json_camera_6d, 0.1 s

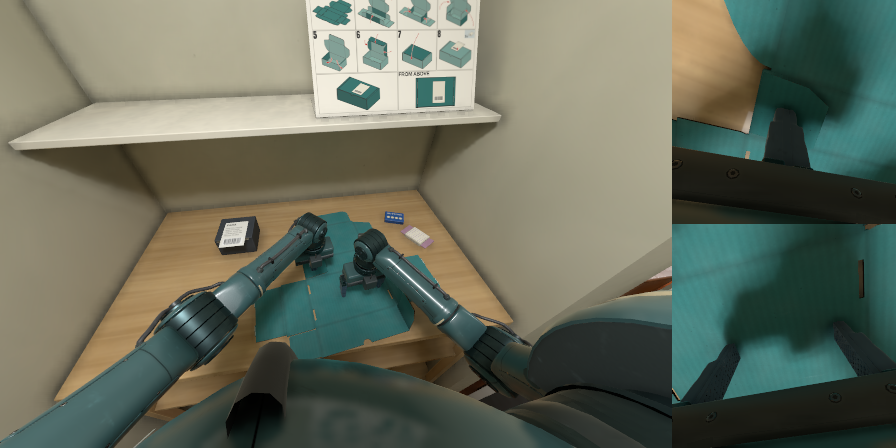R 75 189 666, -2 68 74, 96 -19 20, 100. L -72 135 716, -6 61 79, 95 -21 23, 0. Base. Head -14 43. Camera 608, 0 -73 -68
{"right": {"position": [0.075, 0.189, 0.666], "rotation": [-0.277, -0.711, 0.646, 0.961, -0.190, 0.204], "gripper": 0.100}, "left": {"position": [-0.072, 0.135, 0.716], "rotation": [-0.304, -0.768, 0.564, 0.951, -0.207, 0.231], "gripper": 0.000}, "base": [0.000, 0.000, 0.000], "head": [-0.239, 0.751]}

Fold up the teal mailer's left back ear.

{"right": {"position": [0.076, 0.195, 0.672], "rotation": [-0.277, -0.710, 0.647, 0.961, -0.191, 0.202], "gripper": 0.100}, "left": {"position": [-0.073, 0.130, 0.713], "rotation": [-0.304, -0.766, 0.566, 0.951, -0.206, 0.231], "gripper": 0.000}, "base": [0.000, 0.000, 0.000], "head": [-0.239, 0.751]}
